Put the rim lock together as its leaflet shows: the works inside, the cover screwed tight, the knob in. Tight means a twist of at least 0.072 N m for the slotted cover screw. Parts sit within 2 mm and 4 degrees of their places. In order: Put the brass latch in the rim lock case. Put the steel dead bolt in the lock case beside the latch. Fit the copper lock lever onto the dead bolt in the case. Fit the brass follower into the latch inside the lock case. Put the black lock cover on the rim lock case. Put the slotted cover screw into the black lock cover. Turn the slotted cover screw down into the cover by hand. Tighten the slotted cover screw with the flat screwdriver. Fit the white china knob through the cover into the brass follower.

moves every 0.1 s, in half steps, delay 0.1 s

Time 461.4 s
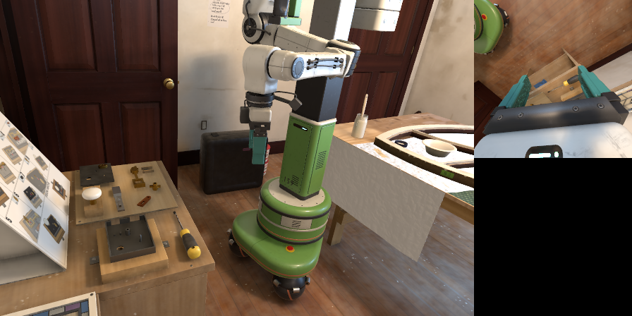C526 R518589442504600496504496400094e578532499

hold
B502500504
B508501515
R500500500 B515503529
B522505542
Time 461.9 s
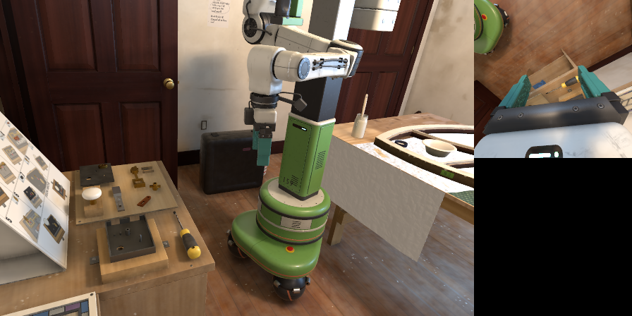C526 R523589438504600496507496400094e579532497

B528507553
B532508562
B535509568
B537509571
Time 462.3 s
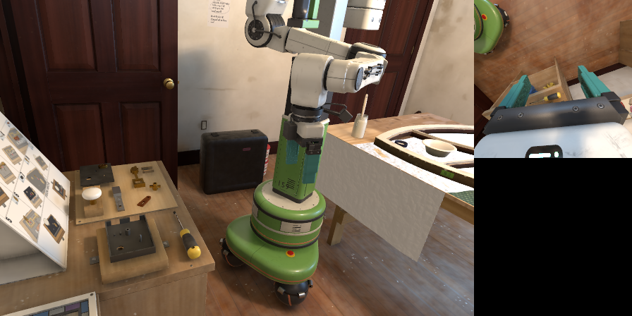C526 R548589419505600497524496403094e592532488

B537509571
B535508568
B531508562
B526507552
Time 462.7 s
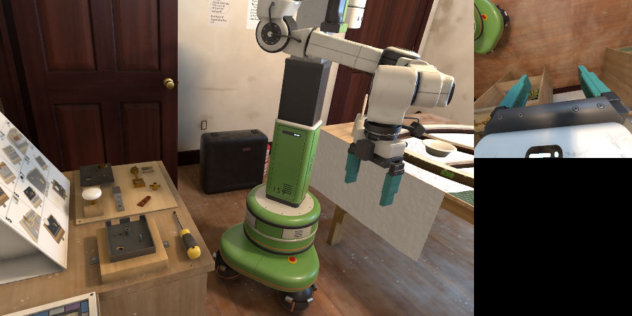C526 R582589402505600498544496410094e612532479

B521505540
B514502527
B507501513
hold
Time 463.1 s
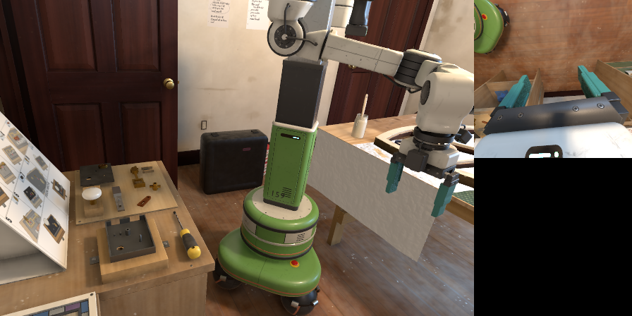C526 R601589397505600499553497416094e624532476

hold
hold
hold
R498500500
R490502500502500502500
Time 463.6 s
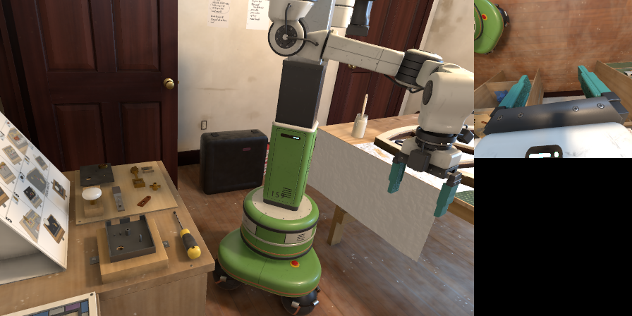C526 R602589397505600499553496416094e625532476

R476506498502502504500
R462510496504502506500
R446514496506502510500e488510476
R432518499508502512500e484508468
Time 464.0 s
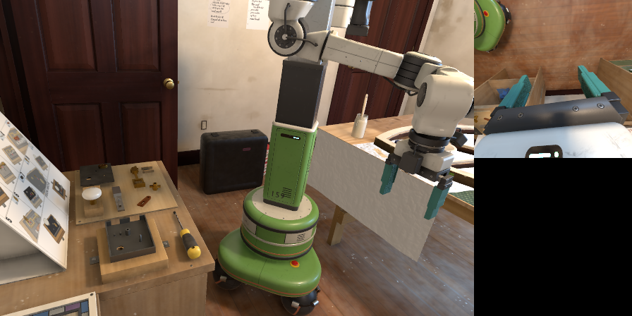C526 R594591396501600502552501415094e623534472

R420520501510502514500e480514464
R406522503512504514500e476522462
R394524507514504516500e470526456
R382524513518506518500e464526450
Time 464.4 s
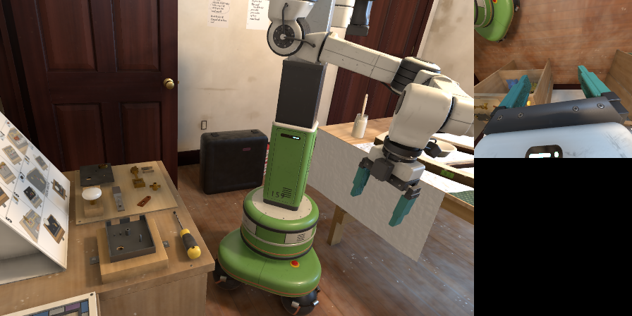C526 R578596397492599509550512414094e620536467

R372524521522506518500e458532448
R362524531524506518500e452532444
R356522541528506518500e448532446
R354520551530508516500e440534444
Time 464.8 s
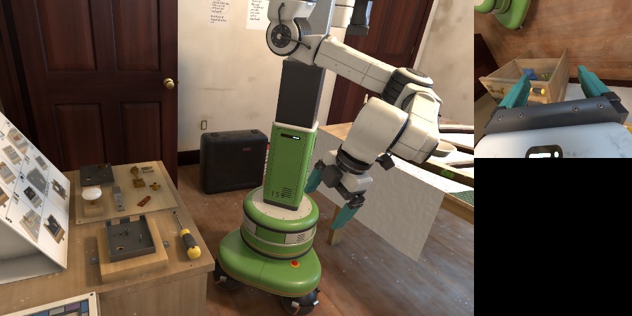C526 R547601403480594529543535417094e608544453

R352518561534510514500e432538445
R357512569534512512500e428536447
R363510577534514508500e422534449
R373508579532516502500e416530451
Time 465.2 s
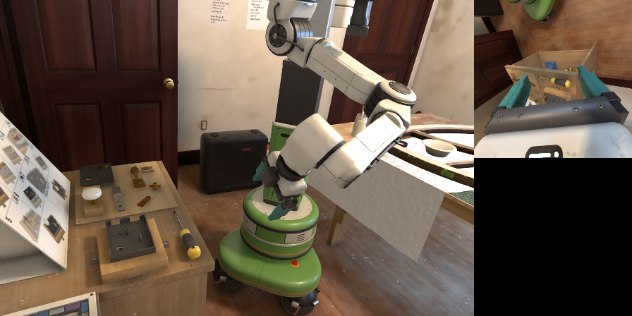C526 R521604416476584549534555424094e597549445

R385510579528520496500e410522451
R399510575522524492500e408514453
R413512569514528488500e404506455
R424514561506532486500e402496457
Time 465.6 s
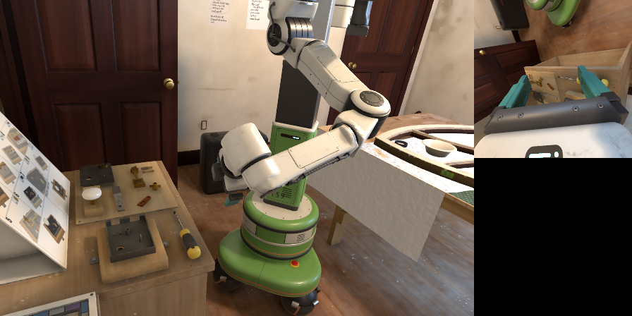C526 R496607434492573568524567430094e573554432

R434516551498536484500e398486461
R440518542492538484500e392482465
R442518536488540484500e388478471
R446518532484542486500e386474477
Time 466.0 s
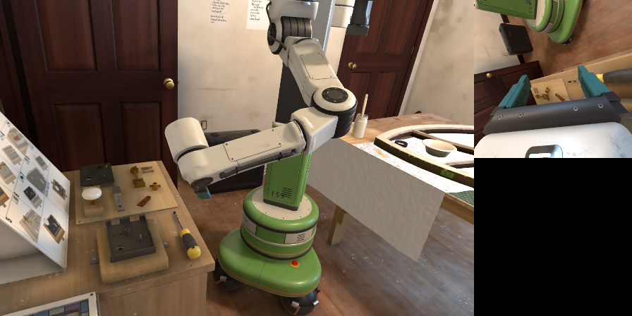C526 R483610443519575563512562422094e550551425

R446516530482542486500e384472485
R446512532480542488500e382472493
R444510534480542488500e380474503
R444506532480542490500e380472511
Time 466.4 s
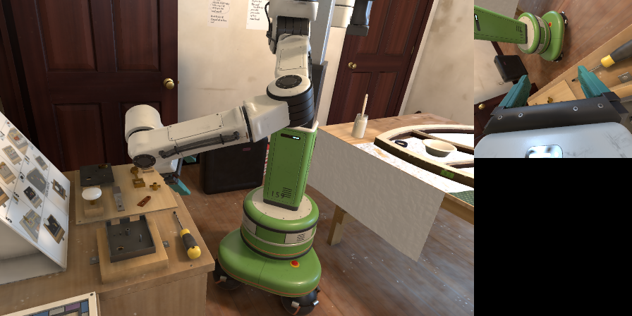C526 R471613450543580543491550414094e526545424

R442504534480542490500e382474521
R442502536478542492500e384474529
R442500538478540494500e390472535
R442496538478538494500e392472543
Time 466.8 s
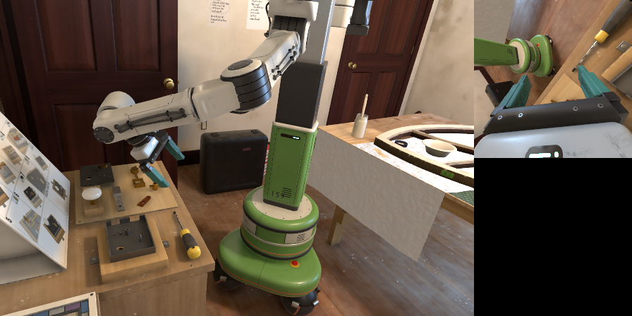C526 R459614458557581515468538413094e502539430

R442494540480538496500e398472549
R442492542480538498500e404476555
R444490544480536498500e412476559
R444488546480534500500e418480563
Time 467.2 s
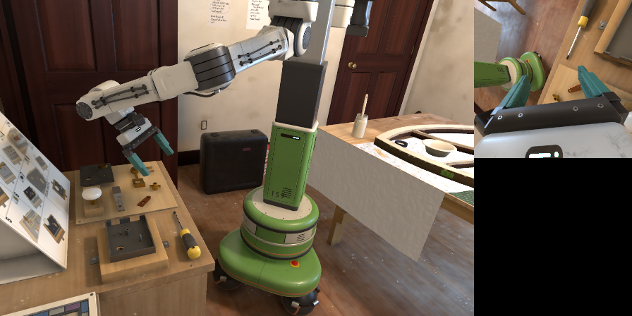C526 R447613467559580487446527420094e481534441

R446488546482532500500e423478567
R448486546482532502500e431476567
R452486550482530502500e439478566
R454482550484528504500e448480562
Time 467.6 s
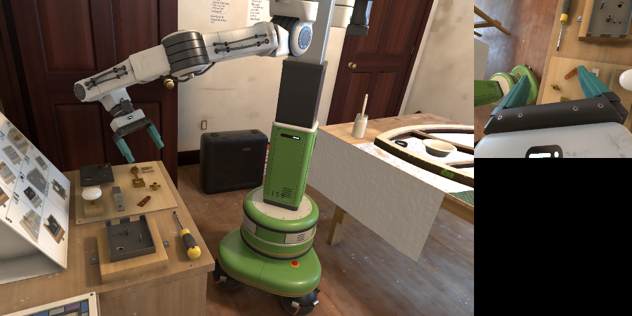C526 R438610475553577466430518430094e470531452

R458484548486526504500e452484562
R460484546486524504500e458484560
R464484546488522502500e462484560
R468484544488520504500e468482556
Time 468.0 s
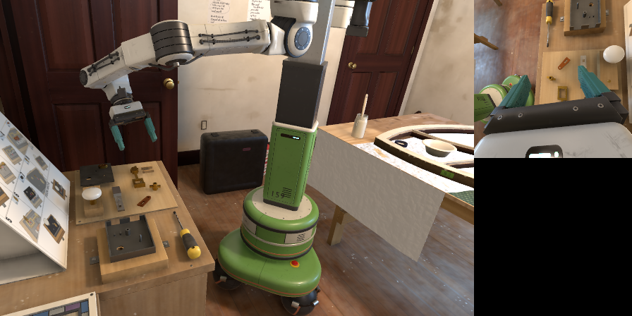C526 R428607487543574448417509445094e458526468

R472484540490518504500
R476488536492516504500
R480488532492514502500
R482490528494512502500
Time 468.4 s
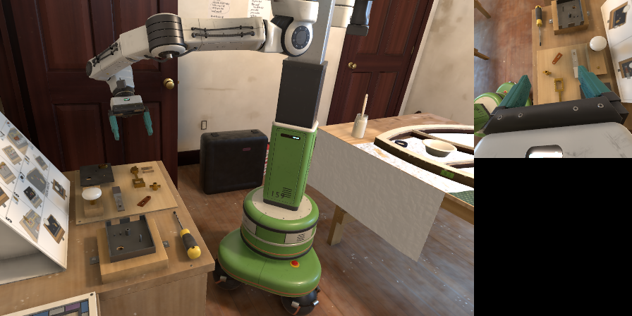C526 R424604494535571439412503453094e454524476

R486492524496510502500
R490494518496508502500e492488522
R494494512
R496496506498502502500
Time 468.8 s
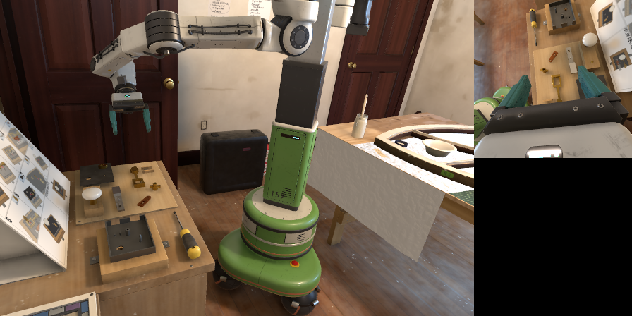C526 R421603499530569434409501459094e452523482

hold
hold
R500502502e500502500
R500512500e500512500
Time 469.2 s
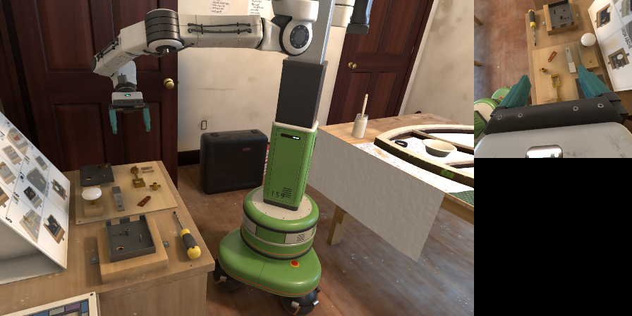C526 R421603499529569434408500460094e451522483

R502526500e500528498
R502542500e500542498
R500554502e500554500
R500558500e498556502
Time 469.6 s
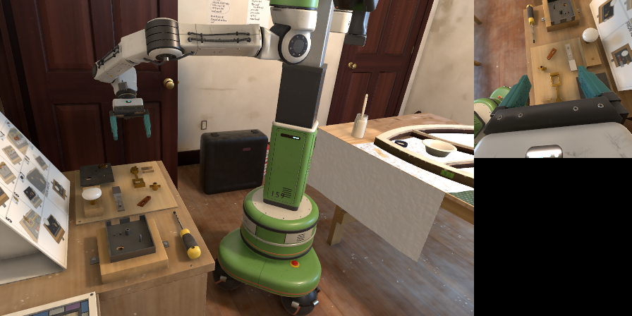C526 R421611499529570434408500460094e451531483

R500554500e500552500
R500548500e500548500
R500538500e500542498
R500524500e500528498
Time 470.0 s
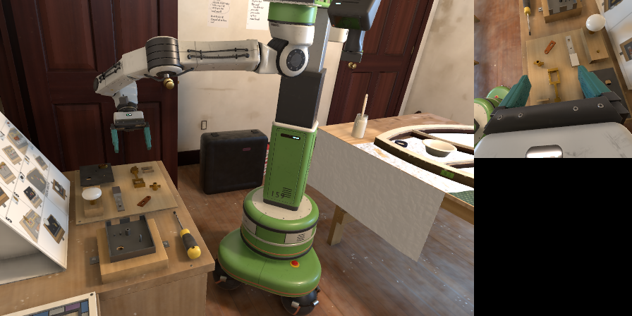C526 R421621499529569434408500460094e451539483

Re500510500
Re500502500
hold
hold
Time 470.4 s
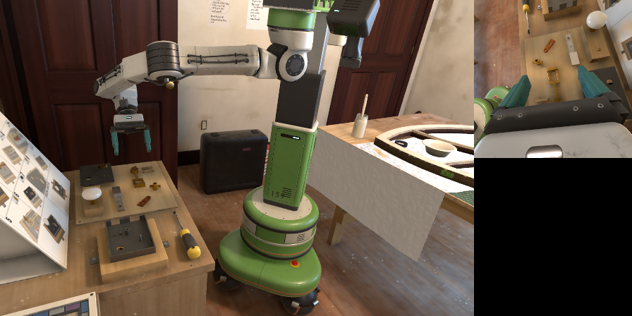C526 R421623499529569434408500460094e451542483

hold
R504524500496500498460
R508548498490500494460
R510562496486498492460
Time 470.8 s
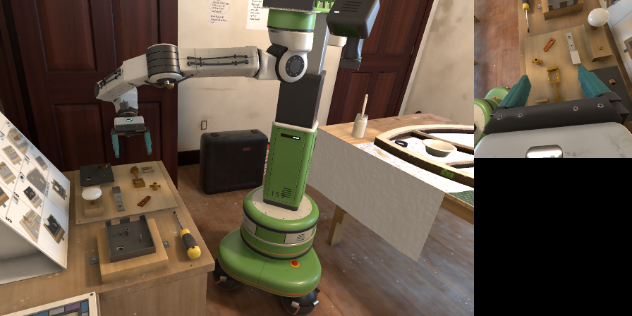C526 R421626499530568433408500460094e451544484

R510560496486498494500
R508554498488500496460
R504540500492500496460
R502522500496500498460e498514518
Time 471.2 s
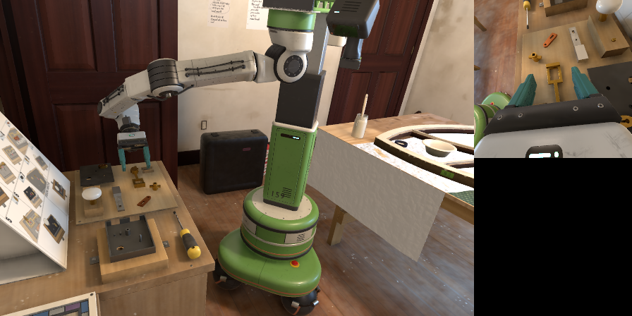C526 R423638498533560427409500459066e450555491

R502506498498500500462
R500500500
hold
hold
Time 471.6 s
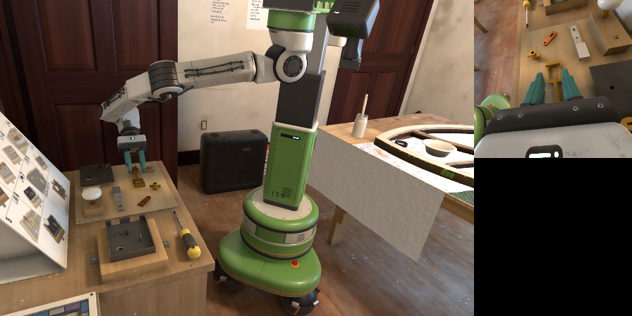C526 R423640498533559426409500459026e450557493

hold
hold
R502510500
R502520500
R500522500
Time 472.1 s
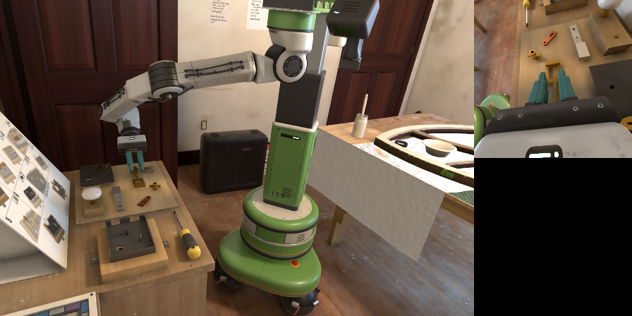C526 R423641498534559426409500459024e450558494

R500518500
R500514500500502500500
R500512500
R500506500
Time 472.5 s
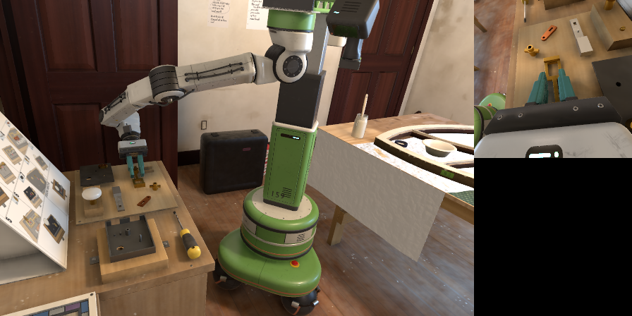C526 R423645498533559426409500459024e451561495

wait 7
R500498500500500500476
hold
hold
hold
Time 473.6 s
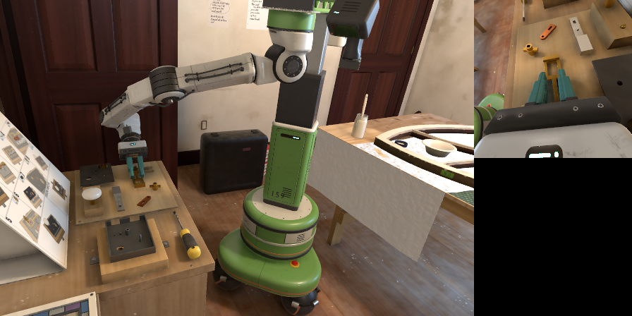C526 R423645498533559426409500459024e451561495

hold
hold
R502500500
hold
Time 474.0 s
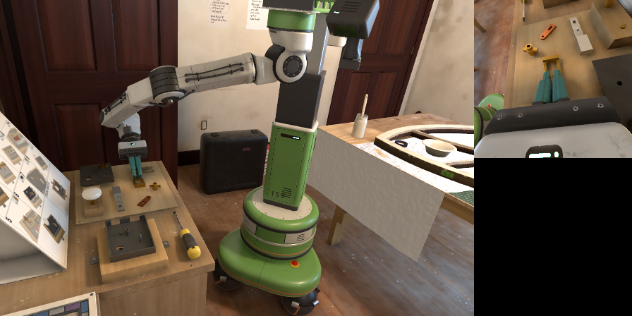C526 R423645498533559426409500459007e451561495

R500494500
R500482500
R502458484
R508432458e504438446
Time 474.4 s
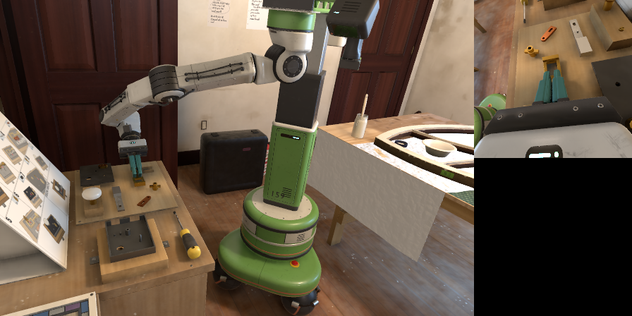C526 R423641497533559426408500460007e451558492

R511428424
R515446396
R519468378
R521480370500498500500e539460412
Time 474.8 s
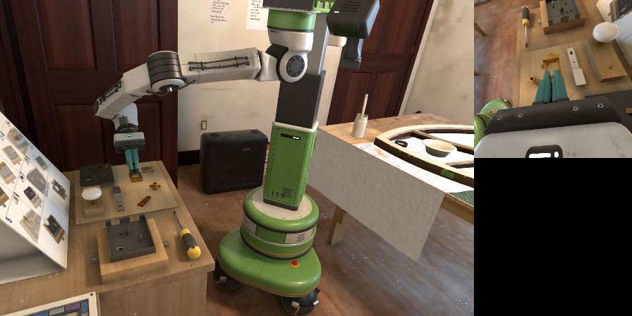C526 R426630477533559426409500459007e455546474

R521484370e541462420
R519484370e543468424
R519486370e547470432
R521484370e548474436
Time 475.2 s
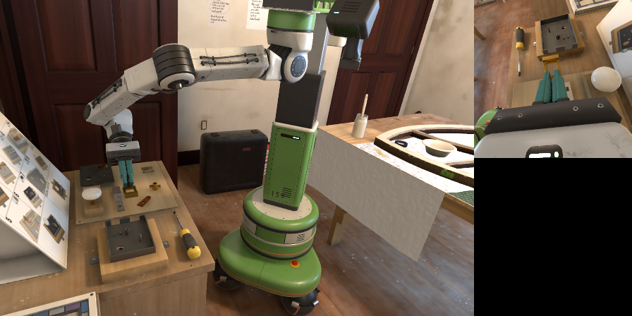C526 R430627453533559427409500459007e461541462

R521486370e548478442
R519488370e554488442
R519498378e552508446
R517514394e542522458
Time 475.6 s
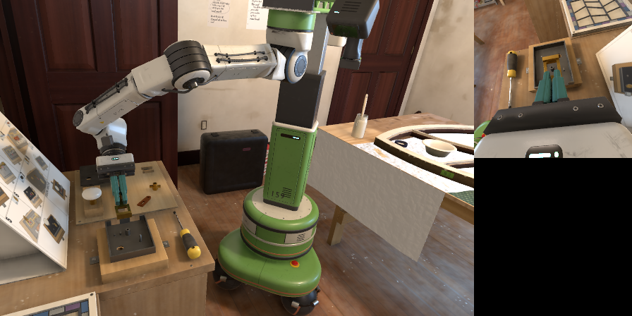C526 R434625422534559427409500459007e474537446

R511530422
R506540454
R502534480e508542494
R502518496500500500500
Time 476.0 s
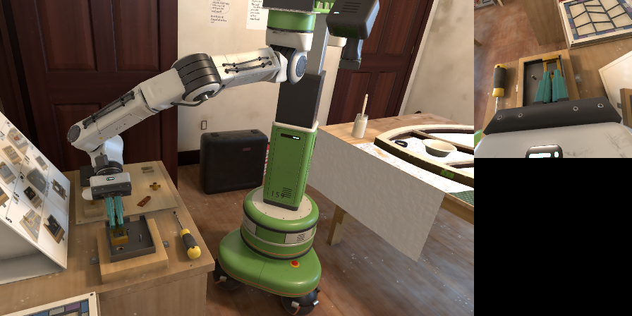C526 R435632411534559427409500459007e478542443

hold
hold
hold
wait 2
R500500500
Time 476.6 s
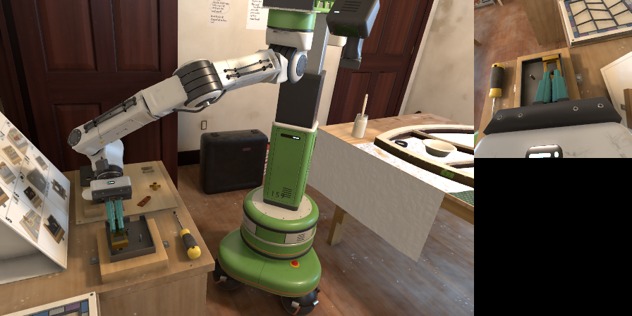C526 R436633411534559427409500459007e479546442

R500502502
R502504502
R500504502
R500504500
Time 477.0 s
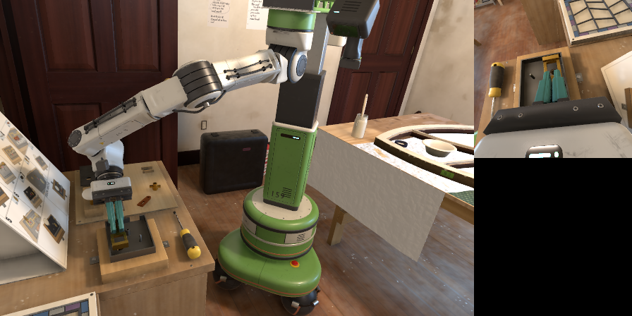C526 R436634411534559427409500459007e479547442

R500504500
R500504500
R500506500
R500506500
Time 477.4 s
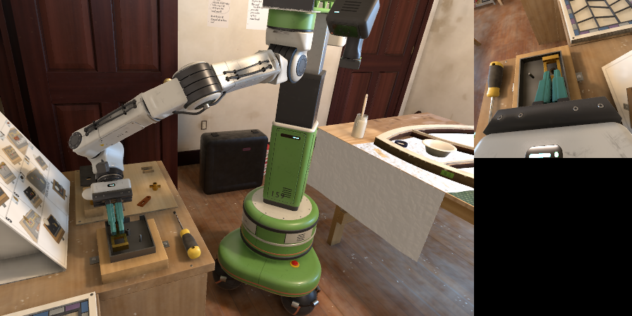C526 R436635411534559427409500459007e479548443

R500506500
R500506500
R500508502
R500508502
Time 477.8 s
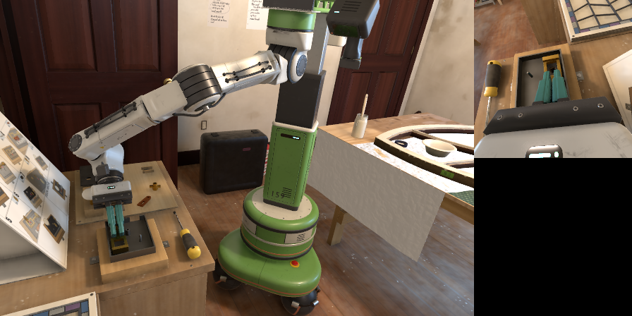C526 R436637411534559427409500459007e478549443

R500506500
R502502500
hold
hold
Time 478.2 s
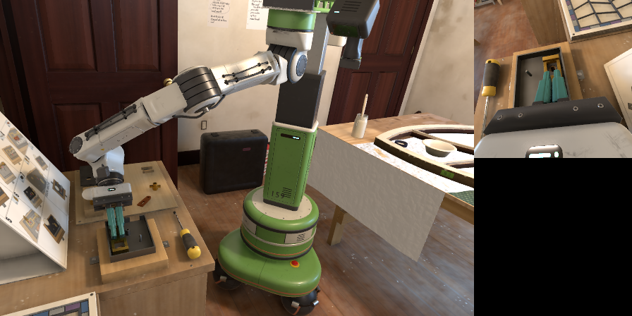C526 R436638411534559427409500459007e478550443

hold
R500500500500500500510
R500500500500500500507
hold
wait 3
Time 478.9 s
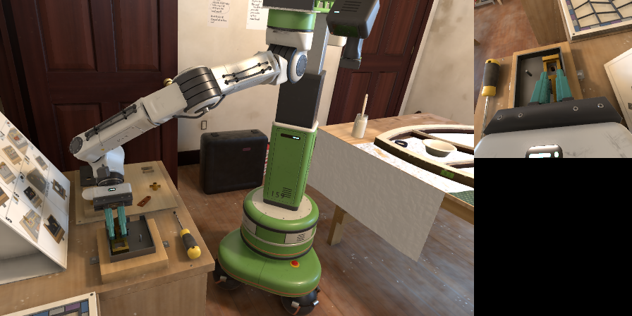C526 R436638411534559427409500459016e478550443

R500490500
R500472500
R500468500
hold
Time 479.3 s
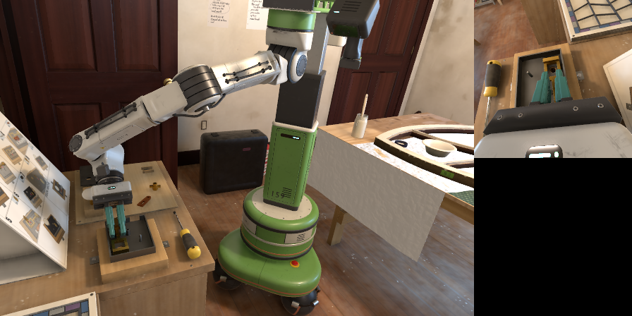C526 R436635411534559427409500459014e479547442

R500496500
hold
hold
R490476524500500500520
R480458552
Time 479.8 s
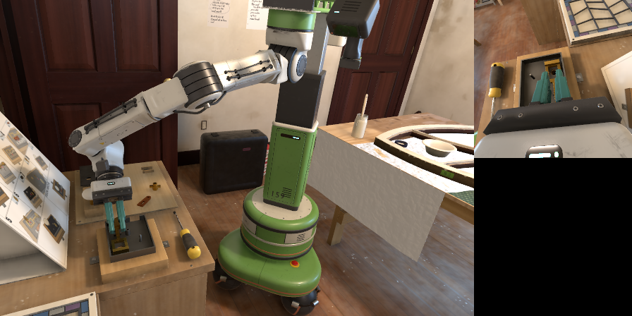C526 R436634411534559427409500459014e479547442

R467464588498500500500e460482534
R461488612e448500550
R455502626e437518566
R455508626e439526572
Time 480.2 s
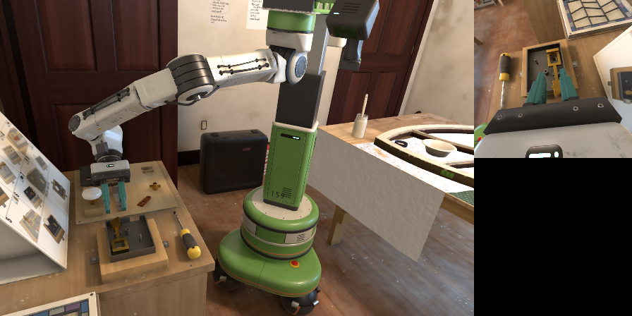C526 R430628427533559426409500459033e472544448

R455516626500498498500e443536578
R455516622e447534584
R461526612498498500500
R467532594
